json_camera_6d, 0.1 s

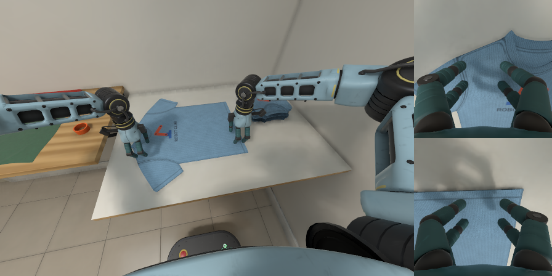R 132 -15 603, 0 64 77, 16 76 -63, 51, tips 19 -34 131, 19 34 131, -19 34 131, -19 -34 131. L -265 40 558, 0 64 77, -16 -76 63, 51, tips 19 34 131, 19 -33 131, -19 -34 131, -19 34 131. Base. Camera 1277, 0 -63 -77
{"right": {"position": [0.132, -0.015, 0.603], "rotation": [0.987, -0.122, 0.102, 0.159, 0.761, -0.630], "gripper": 0.051, "thumb": [0.019, -0.034, 0.131], "index": [0.019, 0.034, 0.131], "middle": [-0.019, 0.034, 0.131], "ring": [-0.019, -0.034, 0.131]}, "left": {"position": [-0.265, 0.040, 0.558], "rotation": [-0.987, 0.124, -0.099, -0.159, -0.762, 0.628], "gripper": 0.051, "thumb": [0.019, 0.034, 0.131], "index": [0.019, -0.033, 0.131], "middle": [-0.019, -0.034, 0.131], "ring": [-0.019, 0.034, 0.131]}, "base": [0.000, 0.000, 0.000]}

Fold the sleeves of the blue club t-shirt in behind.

{"right": {"position": [0.132, -0.014, 0.607], "rotation": [0.984, -0.135, 0.118, 0.179, 0.762, -0.622], "gripper": 0.051, "thumb": [0.019, -0.034, 0.131], "index": [0.019, 0.034, 0.131], "middle": [-0.019, 0.034, 0.131], "ring": [-0.019, -0.034, 0.131]}, "left": {"position": [-0.266, 0.042, 0.561], "rotation": [-0.984, 0.139, -0.112, -0.179, -0.758, 0.627], "gripper": 0.051, "thumb": [0.019, 0.034, 0.131], "index": [0.019, -0.034, 0.131], "middle": [-0.019, -0.034, 0.131], "ring": [-0.019, 0.034, 0.131]}, "base": [0.000, 0.000, 0.000]}
